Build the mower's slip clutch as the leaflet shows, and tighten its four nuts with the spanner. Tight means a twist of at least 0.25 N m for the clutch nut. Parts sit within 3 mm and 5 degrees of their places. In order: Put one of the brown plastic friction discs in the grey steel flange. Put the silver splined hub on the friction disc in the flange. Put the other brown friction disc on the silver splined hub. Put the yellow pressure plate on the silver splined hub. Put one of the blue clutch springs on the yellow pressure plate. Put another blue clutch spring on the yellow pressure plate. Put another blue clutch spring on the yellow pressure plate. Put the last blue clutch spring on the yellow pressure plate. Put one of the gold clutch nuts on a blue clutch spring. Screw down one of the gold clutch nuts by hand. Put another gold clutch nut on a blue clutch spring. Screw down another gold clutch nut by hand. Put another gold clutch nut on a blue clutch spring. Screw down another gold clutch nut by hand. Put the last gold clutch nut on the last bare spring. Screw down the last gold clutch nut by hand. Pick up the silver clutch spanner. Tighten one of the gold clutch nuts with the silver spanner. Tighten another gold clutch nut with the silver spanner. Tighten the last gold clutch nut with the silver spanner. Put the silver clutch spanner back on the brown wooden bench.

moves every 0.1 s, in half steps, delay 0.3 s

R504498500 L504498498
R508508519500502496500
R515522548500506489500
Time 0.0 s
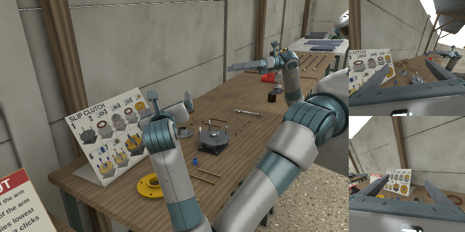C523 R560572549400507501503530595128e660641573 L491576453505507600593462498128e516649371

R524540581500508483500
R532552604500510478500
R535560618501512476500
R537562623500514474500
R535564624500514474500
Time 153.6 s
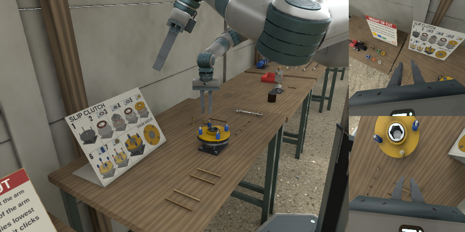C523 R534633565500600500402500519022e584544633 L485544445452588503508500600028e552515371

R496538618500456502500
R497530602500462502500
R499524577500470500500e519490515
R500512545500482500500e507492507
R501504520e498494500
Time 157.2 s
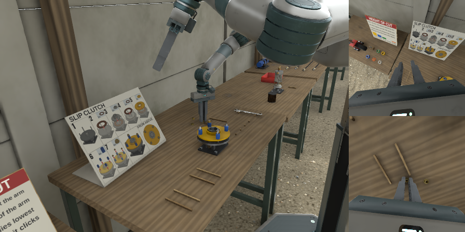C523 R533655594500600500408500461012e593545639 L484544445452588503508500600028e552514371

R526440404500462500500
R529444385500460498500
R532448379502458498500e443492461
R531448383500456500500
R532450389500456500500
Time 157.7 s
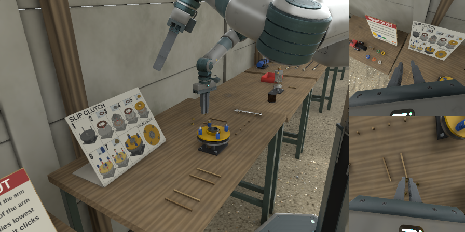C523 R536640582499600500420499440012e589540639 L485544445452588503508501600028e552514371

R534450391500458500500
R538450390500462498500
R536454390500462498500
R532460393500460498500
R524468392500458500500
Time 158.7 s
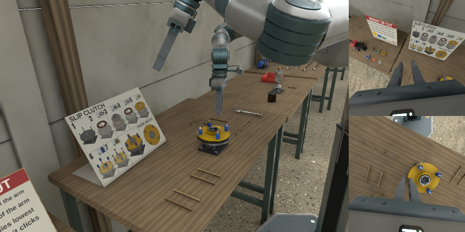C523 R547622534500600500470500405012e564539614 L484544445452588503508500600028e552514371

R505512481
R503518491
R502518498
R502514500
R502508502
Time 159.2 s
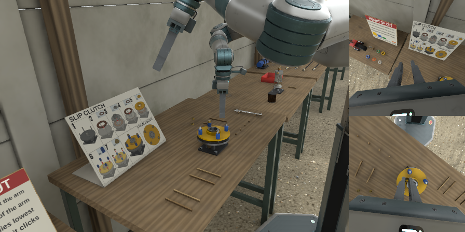C523 R548623526500600500481500402012e561541608 L485544445452588503508500600028e552514371

R502506502
R502504502
hold
hold
hold
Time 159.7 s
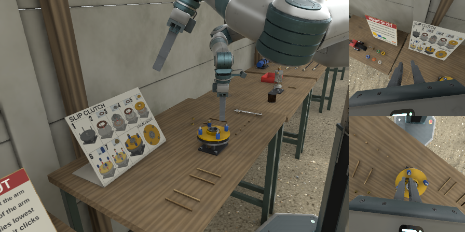C523 R548625525500600499481499402012e562543608 L484544445452588503508500600028e552514371

hold
hold
hold
R503498504
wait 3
R515498493
R526500487e494500487
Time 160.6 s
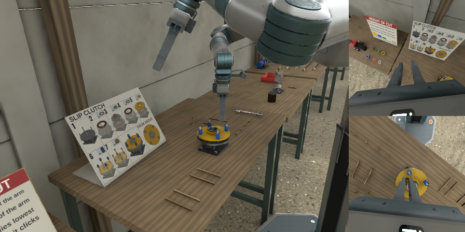C523 R548626526500600499481499402012e562543608 L484544445452588503508500600028e552515371

R532500484e493504485
R526502487
R517510493
R510516498
R504520501
R502518502
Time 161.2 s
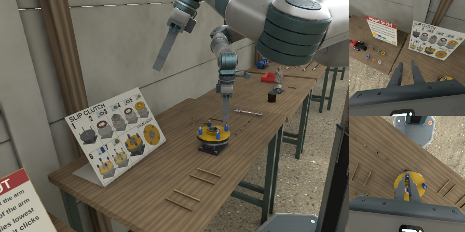C523 R553626523500600500481499402012e561544606 L485544445452588503508500600028e552515371

R502512502
hold
hold
hold
R504500501500516500500
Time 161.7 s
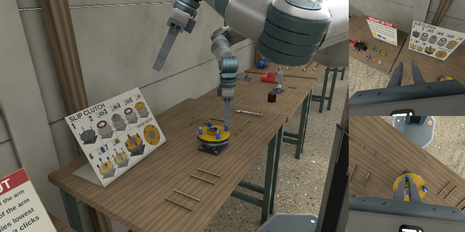C523 R553630523500600499481499402012e562546606 L484544445452588503508500600028e552515371

R504500501502532500500
R502500502502544498500
R502500502500546498500
R502500502500548498500
R502500502500552500500
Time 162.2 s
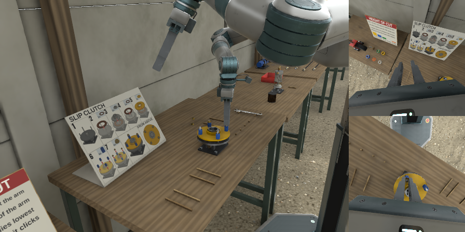C523 R553630523499600500471500404012e562546606 L484544445452588503508500600028e552514371

R502500502500574500500
R502500502500600500500
R503500504500620500500
R503500504500628500500
R503500504500630500500
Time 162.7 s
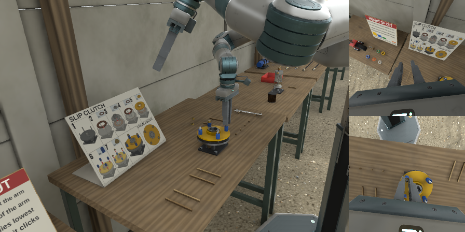C523 R553630523500600500428500431012e565552606 L484544445452588503508500600028e552515371

R503498504500632500500
R505498503500632500500
R505498503500630500500
R505498503500630498500
R505498503498630498500
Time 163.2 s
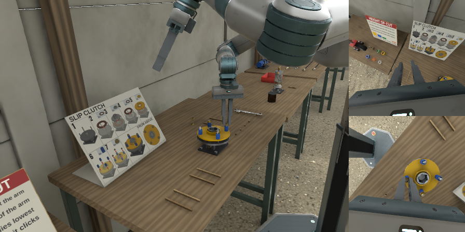C523 R553630523500600500402500520012e571563606 L484544445452588503508500600028e552515371

R505498503498632500500
R505498503500630500500
R505498503500630498500
R505498503500630498500
R504498501500630498500
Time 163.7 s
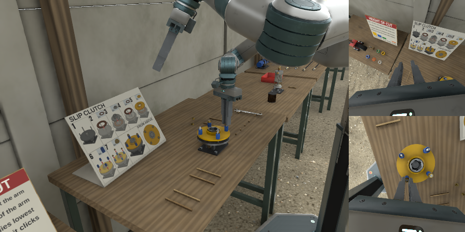C523 R552630523499600499460500592012e579574603 L484544445452588503508500600028e552514371

R504498501500630498500
R506498501500628498500e535546470
R506498501500628498500e521526482
R506498501500626498500e505508493
R504498501500622498500
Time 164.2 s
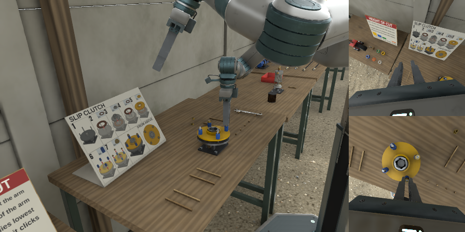C523 R552630523500600500552501585012e588585597 L484544445452588503508500600028e552514371

R504498501500590500500
R504498501500552500500
hold
hold
hold
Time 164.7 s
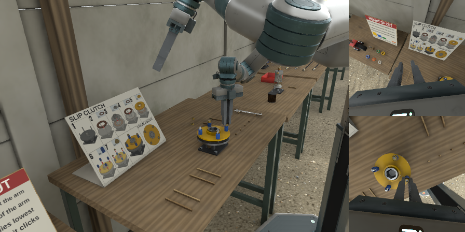C523 R553630523499600500597501526012e591589594 L484544445452588503508500600028e552515371

R504498501500500500510
Re491490508
hold
Re486484511
R500500500498496500500
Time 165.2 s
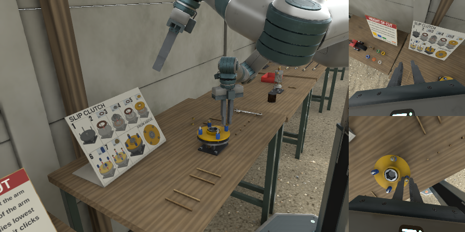C523 R553630523500600500597500523022e591589594 L484544445452588503508500600028e552515371

R500498500498462500500e457448534
R502498500500418500500e426406551
R502498502500384500500e418392553
R503498504500370500500
R503498504500366498500
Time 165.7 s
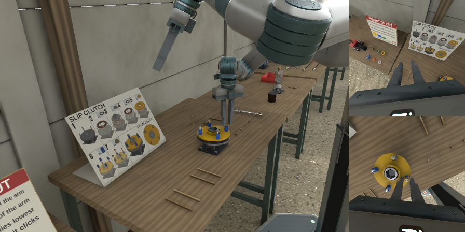C523 R553630523499600500594501534022e588586597 L485544445452588503508500600028e552515371

R502498502500366500500
R504498501500364500500
R504498501500364500500
R502498502500368500500e465444508
R502498502500372500500
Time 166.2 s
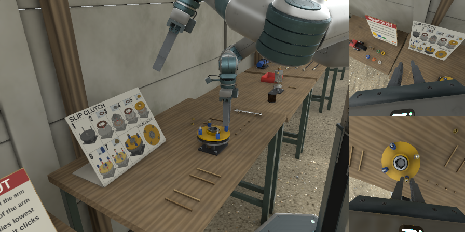C523 R553630523500600500516500599022e573566605 L485544445452588503508500600028e552515371

R502498502500374500500e478462504
R502498502500370500500
R502498502500368500500
R502498500500364500500
R502498500500364500500
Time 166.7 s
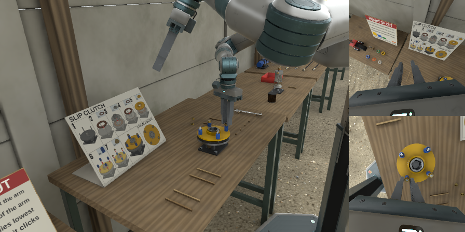C523 R553630523500600500428500569022e567556606 L484544445452588503508500600028e552514371

R502498500500364500500
R502498502500366500500
R502498502500366500500e472446491
R502498502500364500500
R502498502500364500500
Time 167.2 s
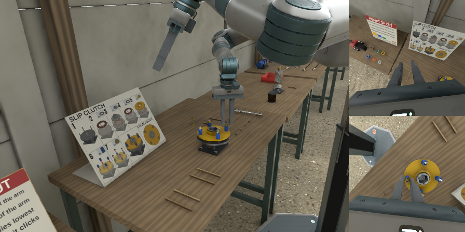C523 R553630523500600500403500476022e562546606 L484544445452588503508500600028e552514371

R502498502500364500500
R502498502500366500500
R502498502500364500500
R502498502502364500500e474446478
R502498500500364500500
